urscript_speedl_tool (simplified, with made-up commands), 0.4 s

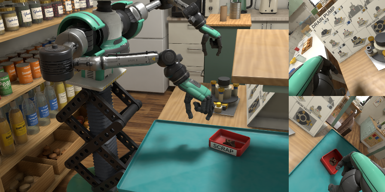R 160 455 879, 0 100 -1, 96 -1 -30, 24, tips 15 19 125, 15 75 125, 6 43 74, -10 40 66, -21 39 59. L 303 386 1389, 1 100 -1, -96 1 27, 25, tips 15 -19 125, 15 -75 126, 6 -44 74, -10 -40 66, -21 -39 60. Base. Camera 558, -2 39 92, 100 5 0

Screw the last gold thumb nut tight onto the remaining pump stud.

right: speedl(in_tool([0.000, 0.000, 0.000, 0.00, 0.00, 0.00]), a=5)
right: rq_move(190)
right: set_thumb([0.000, 0.000, 0.000])
right: set_index([0.000, 0.000, 0.000])
right: set_middle([0.000, 0.000, 0.000])
right: set_ring([0.000, 0.000, 0.000])
right: set_little([0.000, 0.000, 0.000])
left: speedl(in_tool([-0.003, 0.000, -0.001, 0.00, 0.00, 0.00]), a=5)
left: rq_move(190)
left: set_thumb([0.000, 0.000, 0.000])
left: set_index([0.000, 0.000, 0.000])
left: set_middle([0.000, 0.000, 0.000])
left: set_ring([0.000, 0.000, 0.000])
left: set_little([0.000, 0.000, 0.000])
set_base([0.000, 0.000, 0.000])
